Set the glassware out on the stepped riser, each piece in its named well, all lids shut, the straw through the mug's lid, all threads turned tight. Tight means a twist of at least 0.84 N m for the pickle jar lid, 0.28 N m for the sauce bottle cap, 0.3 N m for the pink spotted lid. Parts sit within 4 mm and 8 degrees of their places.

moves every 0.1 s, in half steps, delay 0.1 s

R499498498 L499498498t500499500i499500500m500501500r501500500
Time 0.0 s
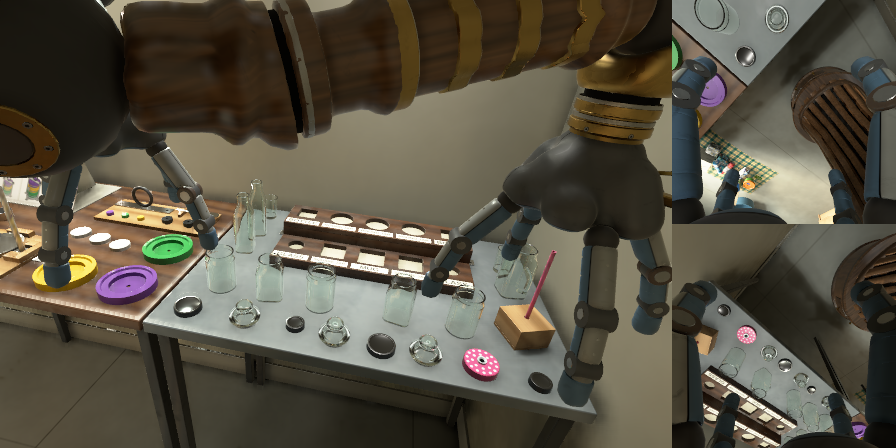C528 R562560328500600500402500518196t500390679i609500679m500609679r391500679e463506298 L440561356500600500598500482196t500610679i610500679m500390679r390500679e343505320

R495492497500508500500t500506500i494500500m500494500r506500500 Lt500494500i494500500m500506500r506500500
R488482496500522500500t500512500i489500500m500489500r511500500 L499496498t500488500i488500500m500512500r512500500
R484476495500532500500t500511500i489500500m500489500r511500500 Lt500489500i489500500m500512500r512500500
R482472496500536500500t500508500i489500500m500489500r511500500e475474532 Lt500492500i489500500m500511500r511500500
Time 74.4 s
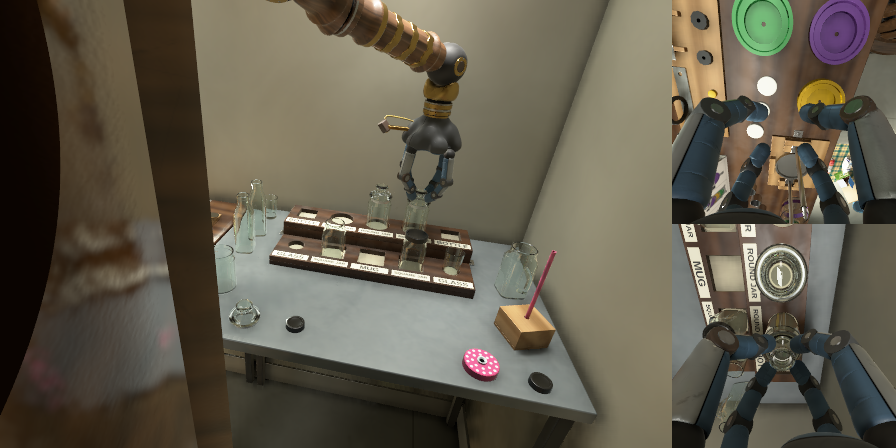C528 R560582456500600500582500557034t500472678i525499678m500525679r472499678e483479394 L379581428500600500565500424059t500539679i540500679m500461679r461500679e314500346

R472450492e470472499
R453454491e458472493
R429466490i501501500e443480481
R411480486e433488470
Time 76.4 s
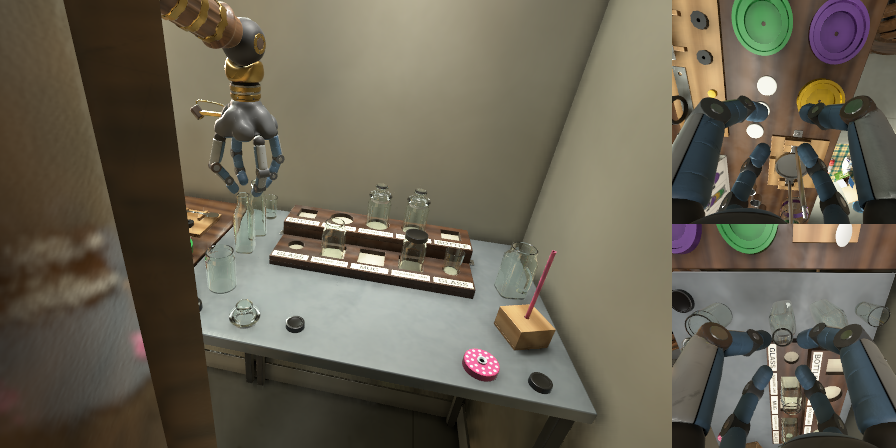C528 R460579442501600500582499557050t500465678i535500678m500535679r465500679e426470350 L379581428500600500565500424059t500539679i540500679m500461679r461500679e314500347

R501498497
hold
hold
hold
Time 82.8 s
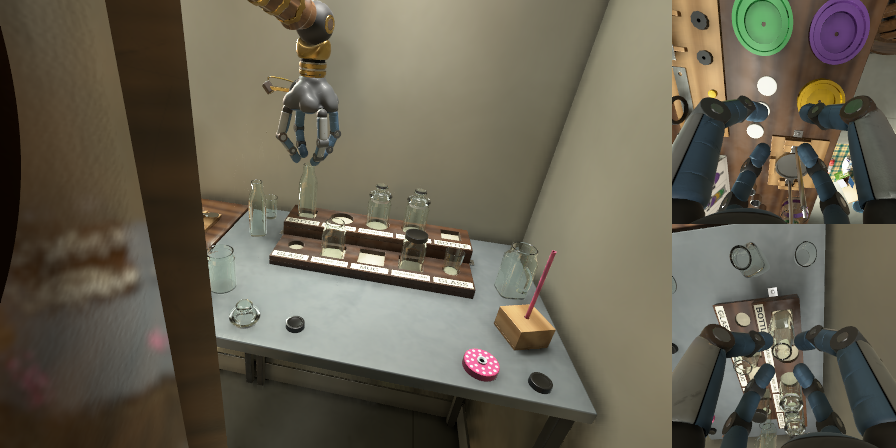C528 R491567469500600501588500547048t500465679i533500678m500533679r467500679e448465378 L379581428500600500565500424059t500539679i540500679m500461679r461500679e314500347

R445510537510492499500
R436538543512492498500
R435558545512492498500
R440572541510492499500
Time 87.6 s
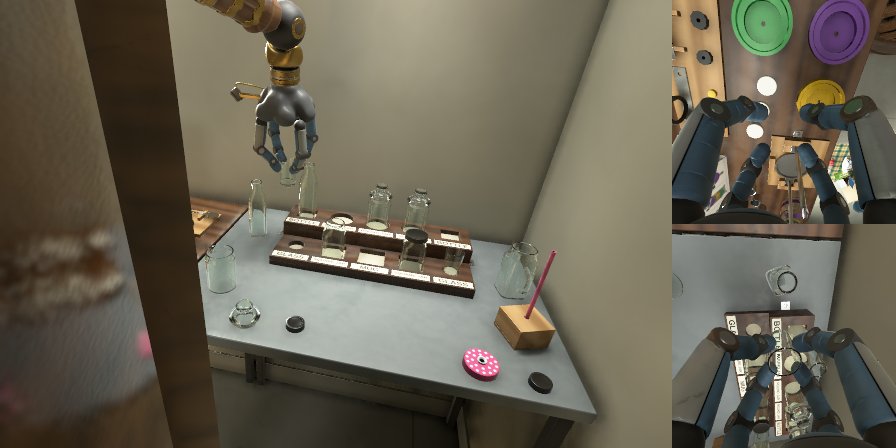C528 R481570454502599516582489556035t500473679i527500678m500527679r473500678e430467358 L379581428500600500565500424059t500539679i540500679m500461679r461500679e314500347

R528536451
R522554459
R516568467
R513580475e516546497
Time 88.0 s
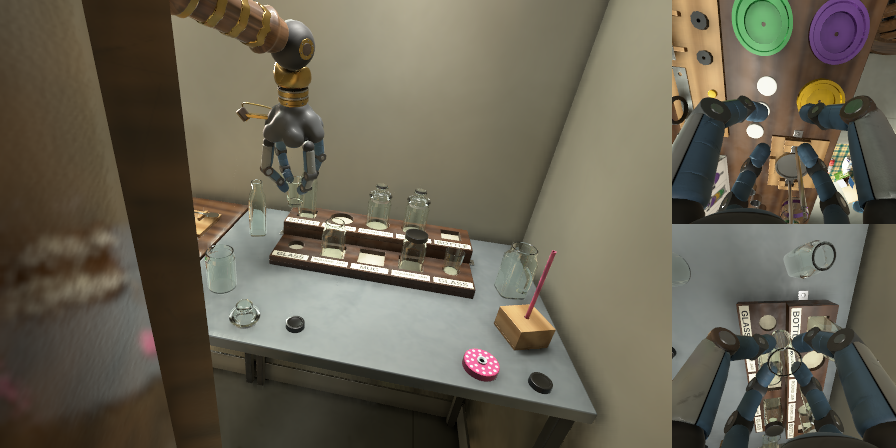C528 R486577446503599515582489556035t500473679i527500678m500527679r473500678e429472353 L379581428500600500565500424059t500539679i540500679m500461679r461500679e314500347

R509586482e520546502
R507578489i487501494m499484493r514499493e522544503
R504562494e520536504
R501532497
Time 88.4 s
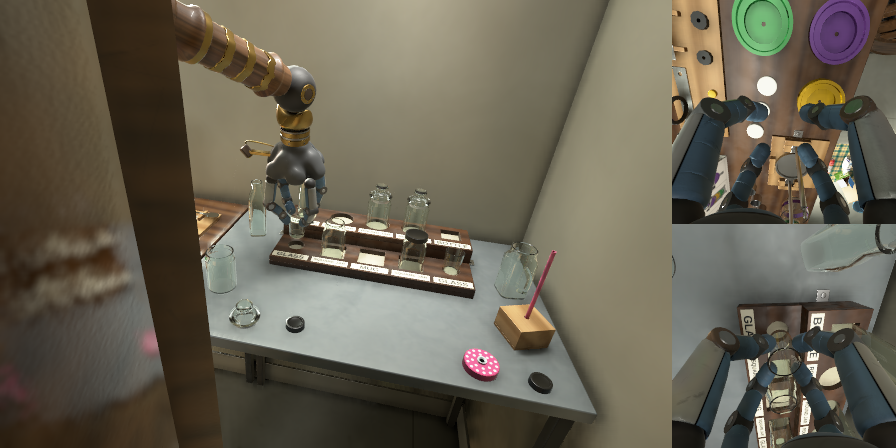C528 R488597442503599515582489556034t500473679i527500678m500527679r473500678e432482353 L379581428500600500565500424059t500539679i540500679m500461679r461500679e314501347

R503510495
hold
hold
hold
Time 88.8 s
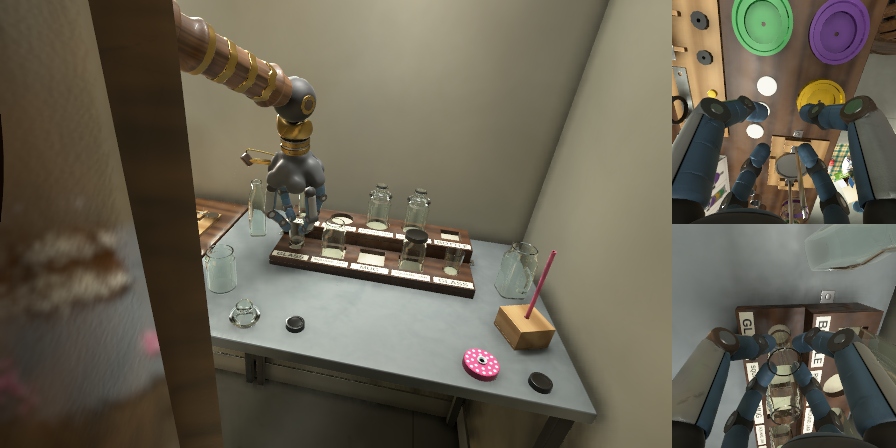C528 R488600442503599515582489556034t500473679i527500678m500527679r473500678e434485353 L379581428500600500565500424059t500539679i540500679m500461679r461500679e314500347

hold
R500498500
R498498501
hold
hold
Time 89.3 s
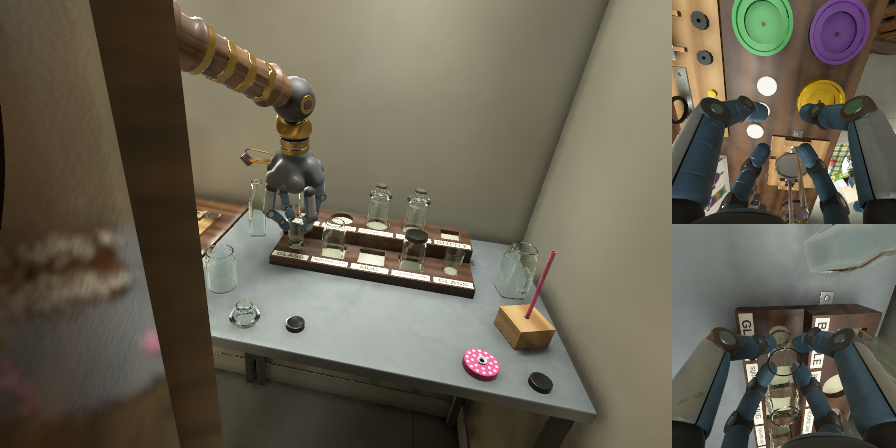C528 R487600442503599515582489556034t500473679i527500678m500527679r473500678e434485353 L379581428500600500565500424059t500539679i540500679m500461679r461500679e314500347

hold
R501510497
R503520497
R503524497
R501520497
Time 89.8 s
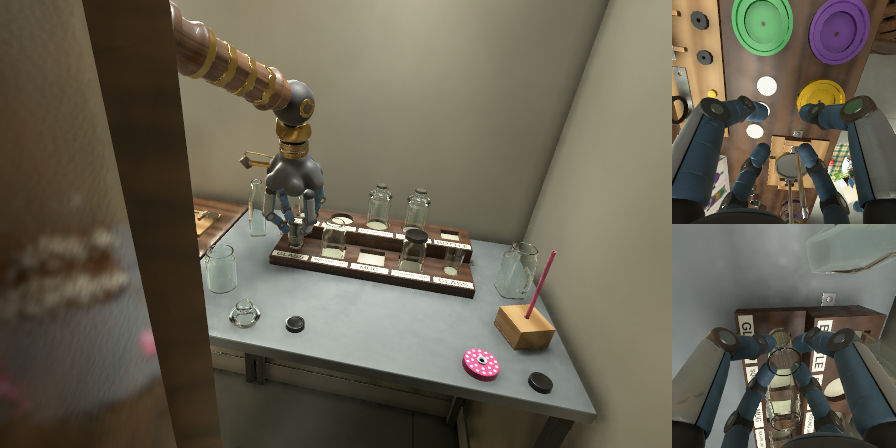C528 R487603442503599515582489556034t500473679i527500678m500527679r473500678e434486353 L379581428500600500565500424059t500539679i540500679m500461679r461500679e314500347

R501510497
hold
hold
hold
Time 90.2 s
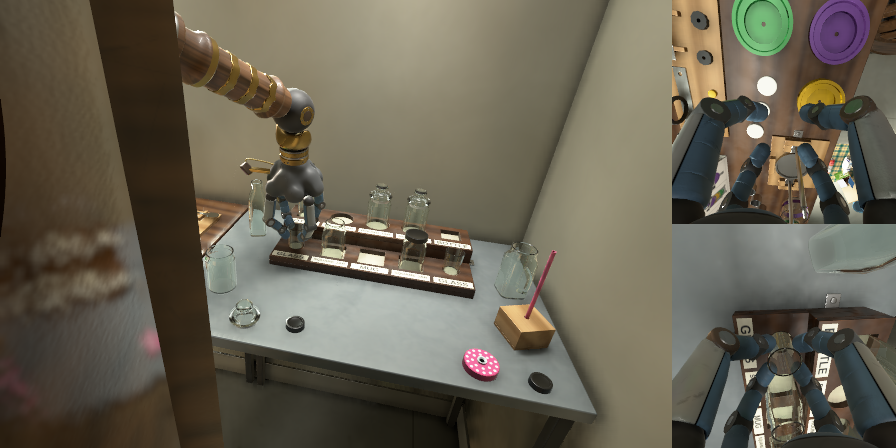C528 R487605442503599515582489556034t500473679i527500678m500527679r473500678e435488353 L379581428500600500565500424059t500539679i540500679m500461679r461500679e314500347

Re505514496
Ri488500495e506528487
Re509534482
Rt500509495i489500495m499486493r513499494e509534482
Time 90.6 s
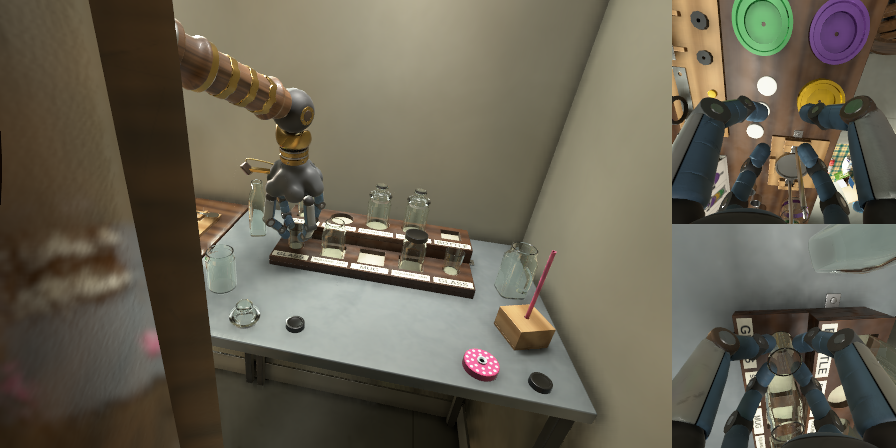C528 R487605442503599515582489556034t500473679i527500678m500527679r473500678e436491351 L379581428500600500565500424059t500539679i540500679m500461679r461500679e314501347

Rt500504498i495500498m500494497r506500497
R502498499t500499500i500501500m500501500r499500500
R502496499i501500500
Rt500499500i502500500m500501500r499500500
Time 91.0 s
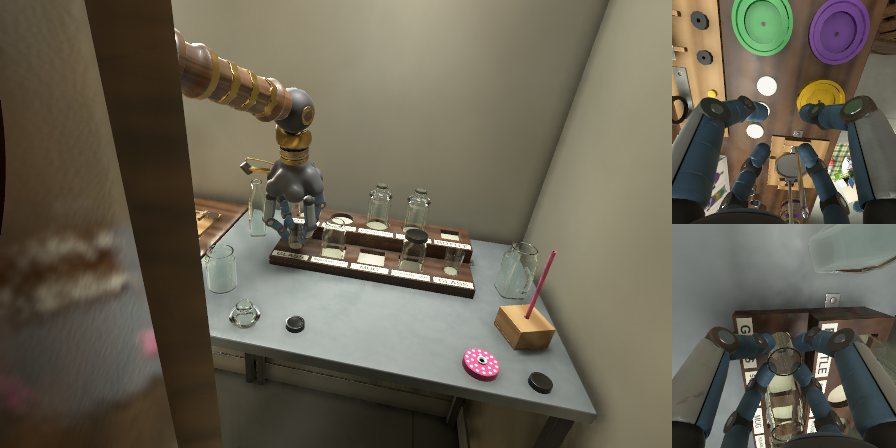C528 R487605442503599515582489556037t500472679i528500679m500529679r471500679e436495348 L379581428500600500566500424059t500539679i540500679m500461679r461500679e314501347

R501496497t500498500m500502500r498500500
R501494497t500496500i504500500m500504500r496500500
R498480494t500491500i509500500m500510500r491500500
R494462487t500487500i514500500m500513499r487500500
R480452473498504501500i510500500
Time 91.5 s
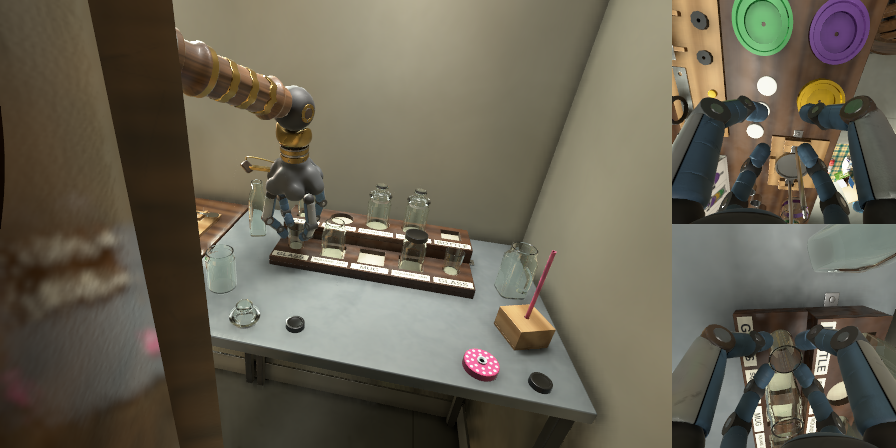C528 R487603442503599515582489556047t500467679i533500679m500533679r467500679e436494348 L379581428500600500565500424059t500539679i540500679m500461679r461500679e314501347

R466450456496506501500i506500500
R449462437494508502500
R435476419492512503500
R425488407492514503500
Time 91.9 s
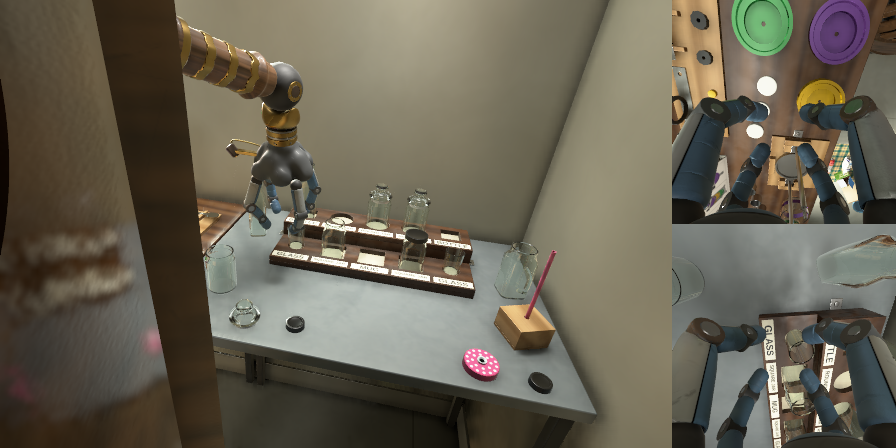C528 R480594433502599513584491553067t500456679i543500679m500543679r457500679e427488340 L379581428500600500565500424059t500539679i540500679m500461679r461500679e314501347

R419494403492514503500e456464424
R418498401491512503500e461460427
R421498402491512503500
R424502405490514501500
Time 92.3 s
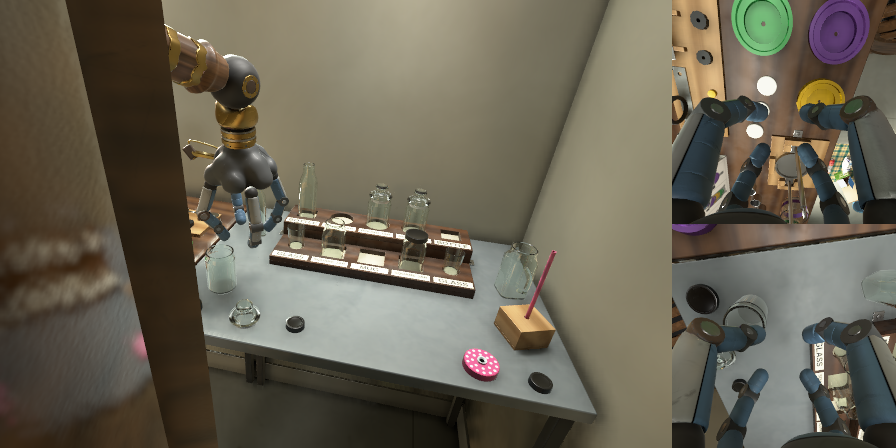C528 R462592412501600508589495545068t500456679i543500679m500544679r456500679e417480322 L379581428500600500566500424059t500539679i540500679m500461679r461500679e314500347

R428506410490512501500e481484426
R437516424492510503500e490498438
R450530439494508502500e495500460
R468550460496506501500e503514484
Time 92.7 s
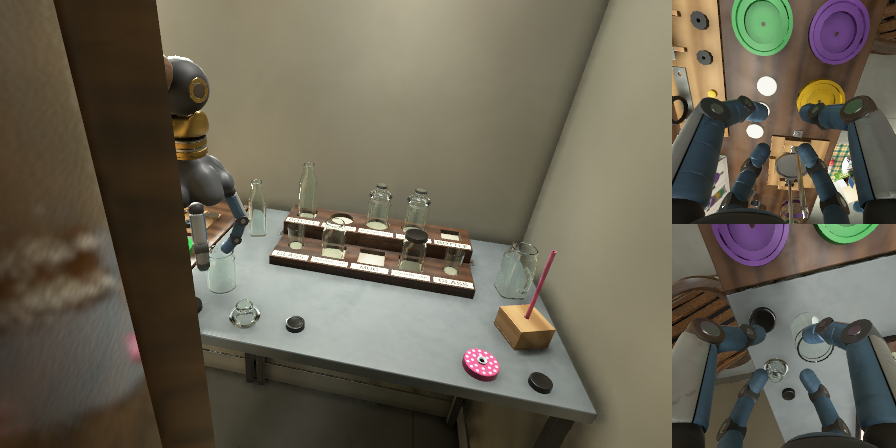C528 R446594393501600502593499536068t500456679i543500679m500544679r456500679e413476305 L379581428500600500565500424059t500539679i540500679m500461679r461500679e314501347

R484568478
R497572491
R501564496498500501500
R501540497
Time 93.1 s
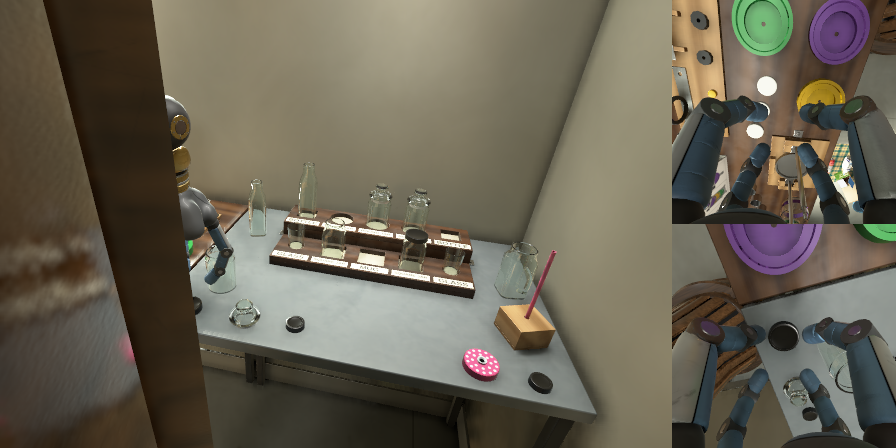C528 R441607387501600500594499534068t500456679i543500679m500544679r456500679e414482303 L379581428500600500565500424059t500539679i540500679m500461679r461500679e314501347

R501514497501500502500
hold
hold
R501512497t500501500i499500500m500499500r501500500
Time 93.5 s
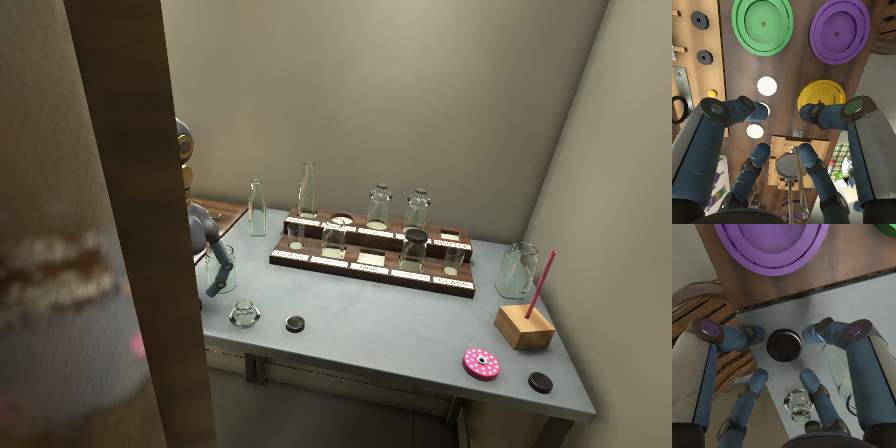C528 R441613387500600500594500534068t500456679i543500679m500544679r456500679e416485304 L379581428500600500566500424059t500539679i540500679m500461679r461500679e314501347

R502526499t500505500i495500500m500496500r505500500
R502526499
R499518498t500505500i495500500m500496500r505500500
R501508497t500505500i495500500m500496500r505500500
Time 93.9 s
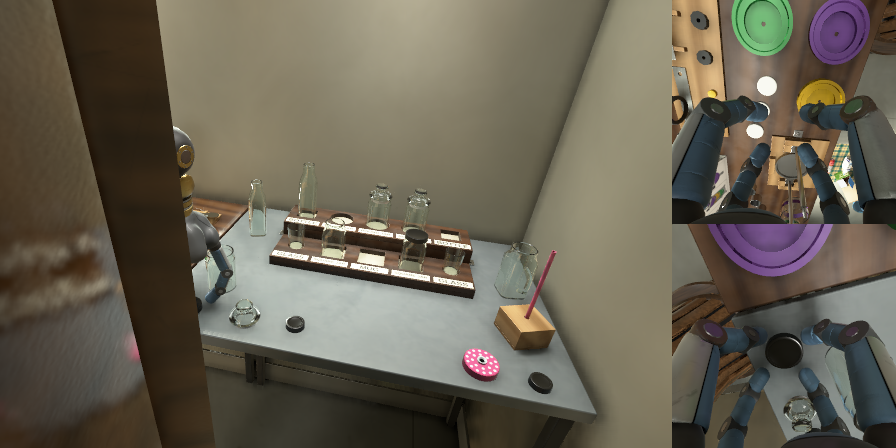C528 R441617387500600500594500534061t500460679i540500679m500541679r460500679e417488305 L379581428500600500565500424059t500539679i540500679m500461679r461500679e314501347

Rt500505500i495500500m500496500r505500500
Rt500505500i495500500m500496500r505500500
Rt500505500i495500500m500495500r505500500
Rt500505500i495500500r505500500
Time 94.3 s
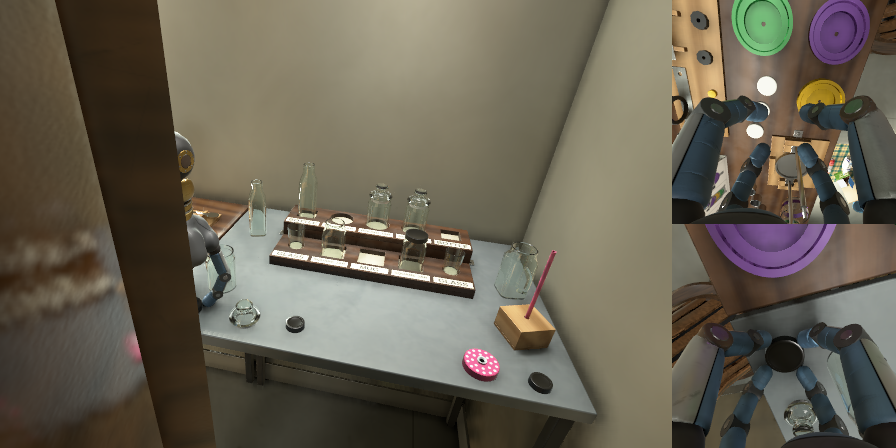C528 R441618387500600500594500534051t500466679i534500679m500536679r465500679e418488305 L379581428500600500565500424059t500539679i540500679m500461679r461500679e314501347

Rt500501499i498500499m500499499r502500499
Rt500504498i494500497m500494498r507500497
R502498499t500506497i490500495m500491496r510500495
R502482499
R501462497
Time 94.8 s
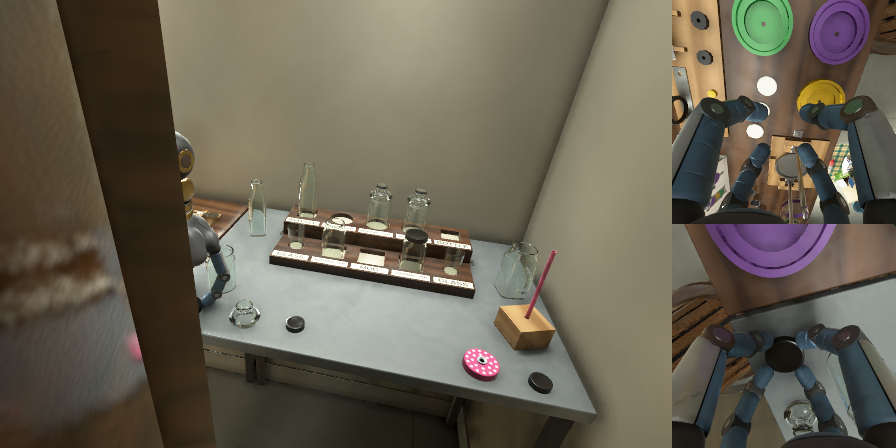C528 R441618387500600500594500534047t500468679i533500679m500534679r467500679e418488305 L379581428500600500565500424059t500539679i540500679m500461679r461500679e314501347

R501434497i491500497
R501412497
R506410500500498500500e479446494
R513422506500496500500
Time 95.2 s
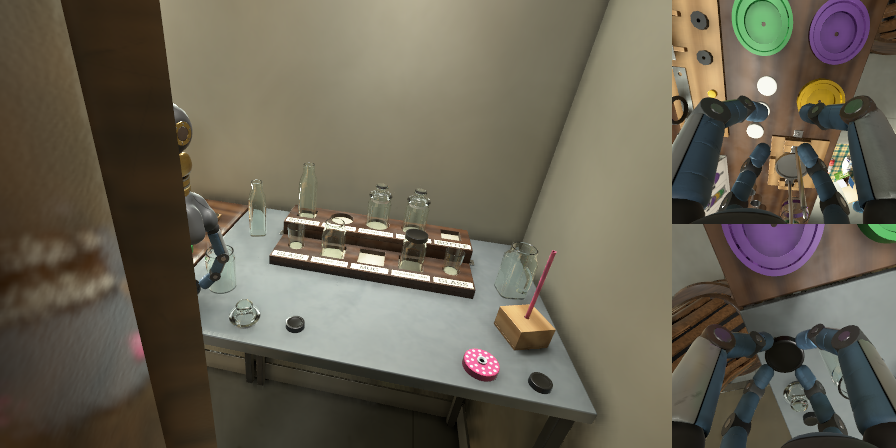C528 R441605387500600500594500534046t500469679i533500679m500534678r468500679e414481302 L379581428500600500565500424059t500539679i540500679m500461679r461500679e314501347

R527438516502492499500
R541450526504488499500
R556462536503484497500
R570472546503478497500
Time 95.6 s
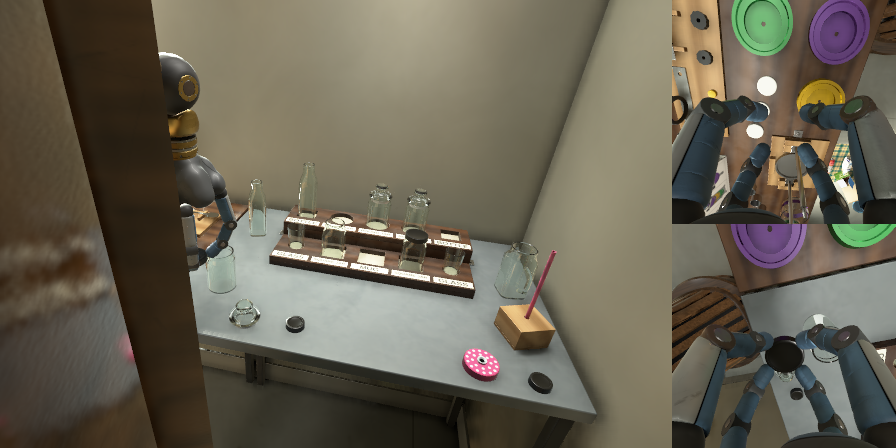C528 R446591391500600502592499539046t500469679i533500679m500534678r467500679e412475302 L379581428500600500565500424059t500539679i540500679m500461679r461500679e314501347

R582484557506472498500
R593492564508470497500
R598498566508470497500e532548565
R598500566508468497500e537550568
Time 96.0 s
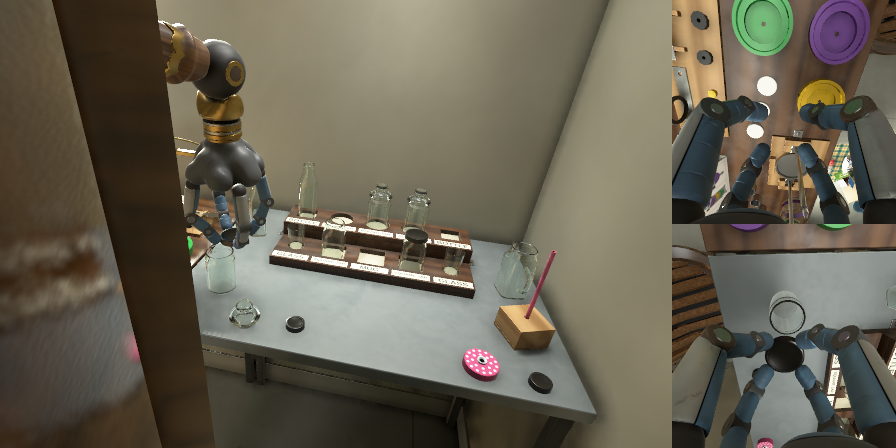C528 R463587404501600506582496557046t500469679i533500679m500534678r467500679e416482313 L379581428500600500565500424059t500539679i540500679m500461679r461500679e314501347

R598502564509468495500e543552566
R600502566509470495500
R598500566509470495500
R598500564509468495500
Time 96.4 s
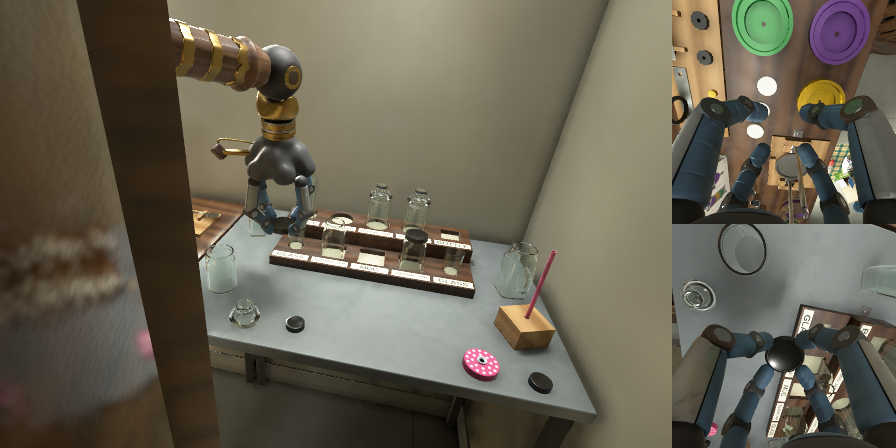C528 R485587419502599511566490574046t500469679i533500679m500534678r467500679e425493328 L379581428500600500566500424059t500539679i540500679m500461679r461500679e314500347

R594502561509470495500
R587504557509474495500i491500496r508499497e557538557
R562512540507480496500e543528540
R537518523505488496500
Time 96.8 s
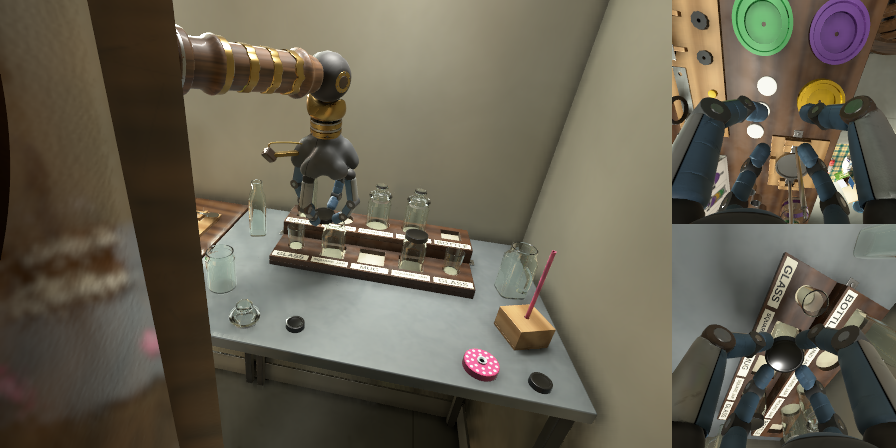C528 R505588433503599517548484586046t500469679i533500679m500534678r467500679e438503341 L379581428500600500565500424059t500539679i540500679m500461679r461500679e314500347

R515512508
R504502501
hold
hold
